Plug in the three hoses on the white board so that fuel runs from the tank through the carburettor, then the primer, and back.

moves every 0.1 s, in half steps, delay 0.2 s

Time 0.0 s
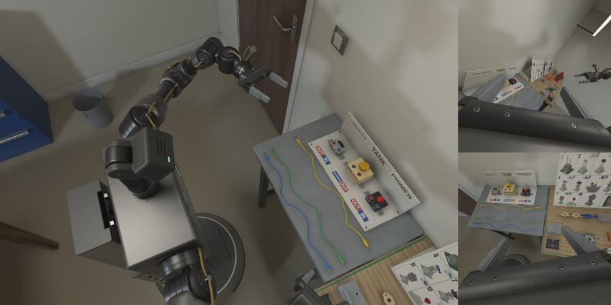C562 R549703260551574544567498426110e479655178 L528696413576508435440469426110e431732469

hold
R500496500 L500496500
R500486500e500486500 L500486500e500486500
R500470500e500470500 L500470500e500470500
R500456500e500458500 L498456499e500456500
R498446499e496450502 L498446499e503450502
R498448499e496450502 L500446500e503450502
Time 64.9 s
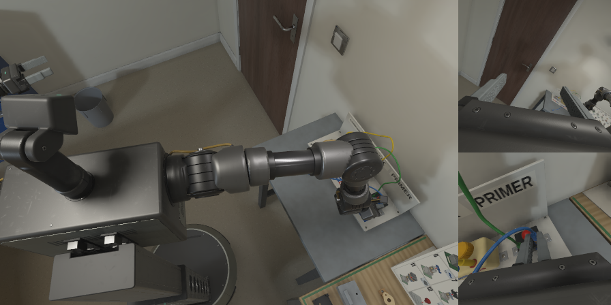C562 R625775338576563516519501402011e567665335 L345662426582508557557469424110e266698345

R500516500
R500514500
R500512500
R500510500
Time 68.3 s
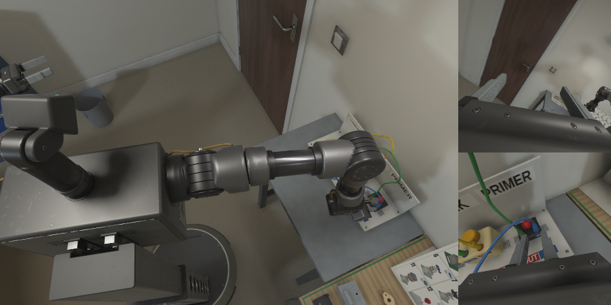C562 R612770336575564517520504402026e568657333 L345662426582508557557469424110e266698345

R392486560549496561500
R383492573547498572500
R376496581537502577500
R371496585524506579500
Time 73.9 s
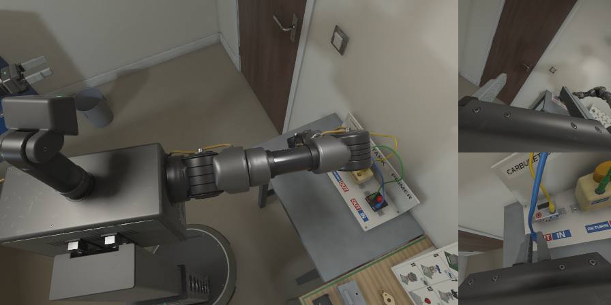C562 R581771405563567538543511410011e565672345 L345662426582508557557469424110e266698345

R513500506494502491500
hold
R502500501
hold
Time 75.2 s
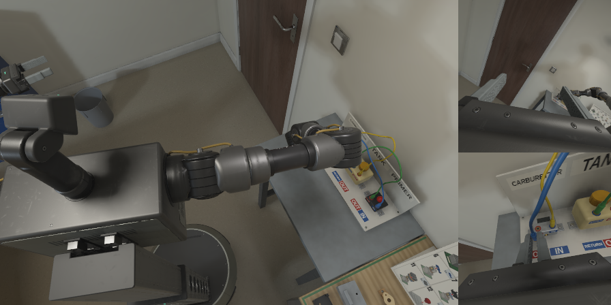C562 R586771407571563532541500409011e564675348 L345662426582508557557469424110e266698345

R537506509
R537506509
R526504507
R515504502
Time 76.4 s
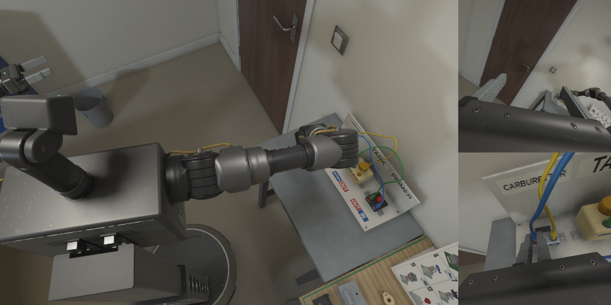C562 R595776409571563532541499409011e563678349 L344662426582508557557469424110e266698345

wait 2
R500510500
R500514500
R500522500
R500528500
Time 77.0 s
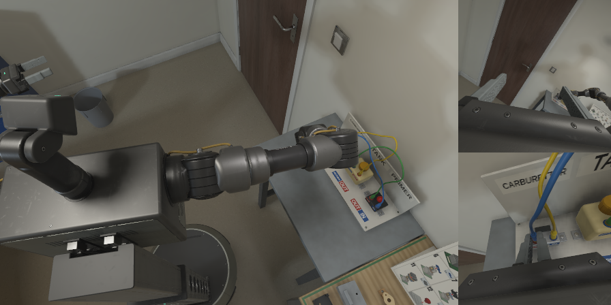C562 R595776409571563532541499409011e563678349 L344662426582508557557469424110e266698345

R500528500
hold
hold
R500518500
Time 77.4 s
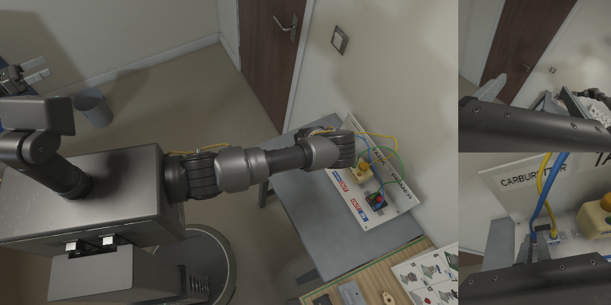C562 R595778409572561532541499409011e562680350 L344663426582508557557469424110e266698345

R500512500
R500506500
R500502500
R500498500
hold
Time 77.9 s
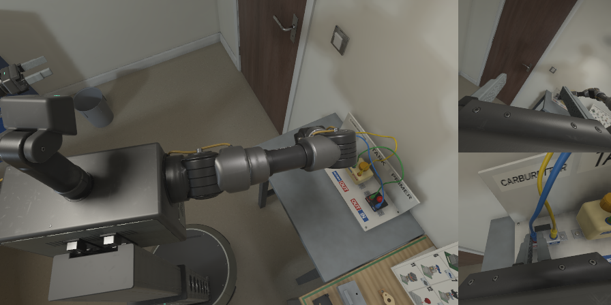C562 R595778409572562532541499409011e562680349 L344663426582508557557469424110e266698345

hold
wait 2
R498498499500500500516
hold
hold
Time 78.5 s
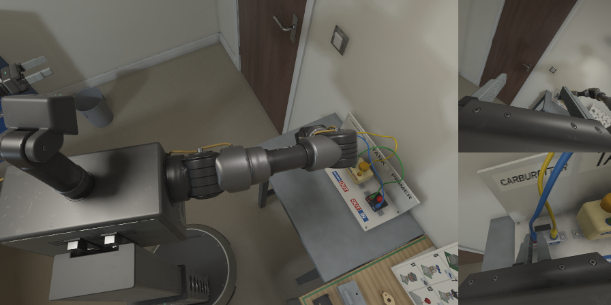C562 R595778409571563531541499409011e563679349 L345662426582508557557469424110e266698345

hold
hold
R498498499
R492492497
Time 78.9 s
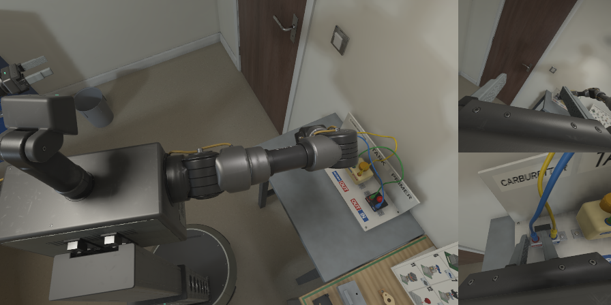C562 R595777409571563531541499409027e563679349 L344662426582508557557469424110e266698345

R479480492
R465468485
R453456477
R447446476499500502528
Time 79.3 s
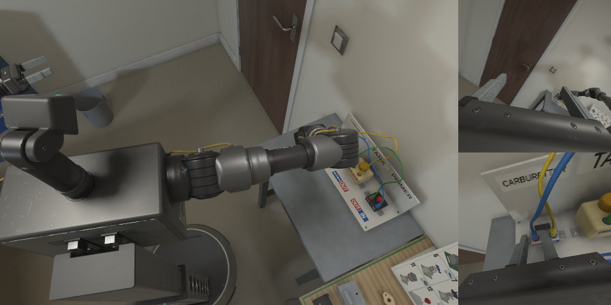C562 R593776408571563531541499409027e563677348 L345662426582508557557469424110e266698345

R448440477496500507500
R455436481494500510540
R469438485493500515540
R482448491492500516540
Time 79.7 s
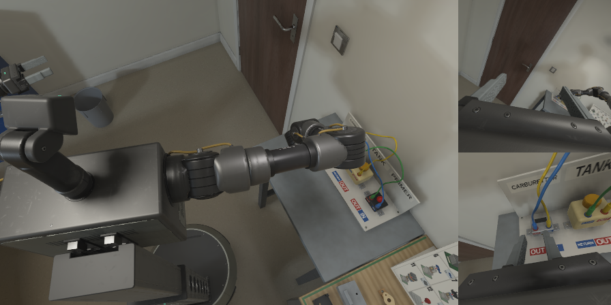C562 R582764403569566531542499409048e565669345 L345662426582508557557469424110e266698345

R492458495492500516540
R497466498492502514526
R498478499495502508500
R500488500497500505500
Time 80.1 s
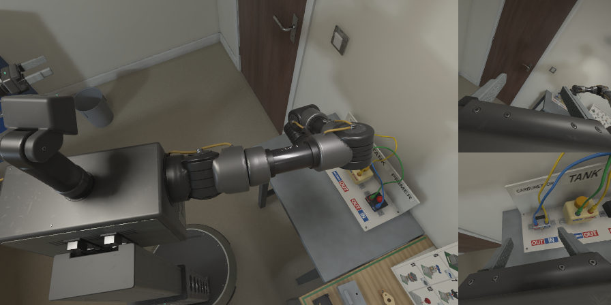C562 R578755401562573528542499409098e566663342 L345662426582508557557469424110e266698345

hold
hold
hold
hold
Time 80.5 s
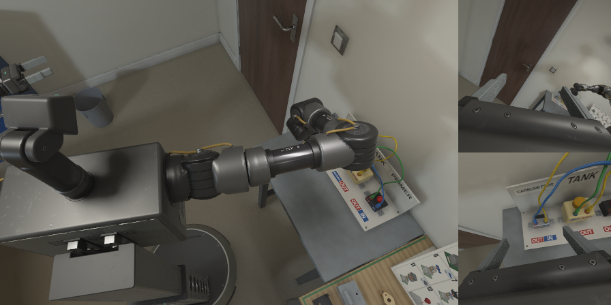C562 R578752401559577526542499409110e567661341 L345663426582508557557469424110e266698345

hold
hold
hold
hold
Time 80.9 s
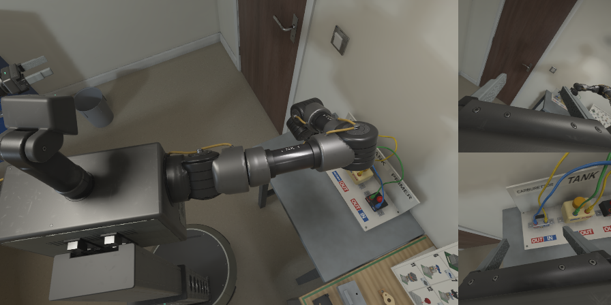C562 R578752401559577526542499409110e567661341 L345662426582508557557469424110e266698345

hold
hold
hold
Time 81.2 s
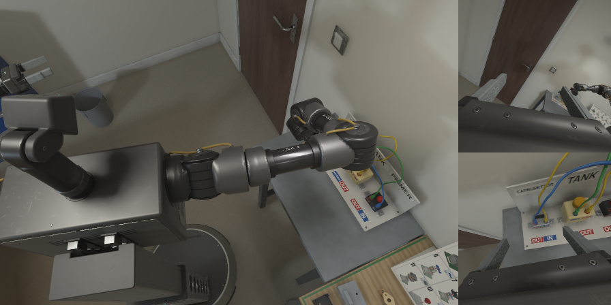C562 R578752401559577526542499409110e567661341 L345662426582508557557469424110e266698345

hold
hold
hold
hold
R500500500
done
